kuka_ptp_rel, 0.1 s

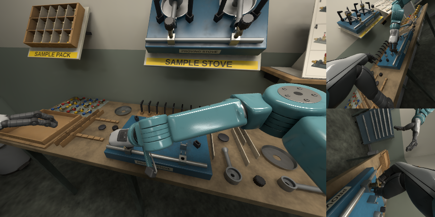R joints 114 9 -99 110 46 -49 27, 490 135 104, 56 7 -83, 5 99 12, 4, tips 15 36 124, 22 57 126, 4 53 124. L joints 123 105 -87 117 124 -67 -35, 410 385 185, 18 -19 -96, -65 72 -26, 96, tips 16 36 106, 21 -130 107, 4 -130 108. Torso joints 183. Base. Head 0 33. Camera 213 0 436, 84 0 -54, 0 -100 0

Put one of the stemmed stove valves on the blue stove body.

R: PTP_REL {A1 -0.04, A2 0.00, A3 -0.03, A4 -0.10, A5 0.04, A6 0.10, A7 -0.08}
R: GRIP(0.0)
L: PTP_REL {A1 -0.03, A2 -0.09, A3 -0.06, A4 -0.07, A5 -0.03, A6 0.05, A7 -0.01}
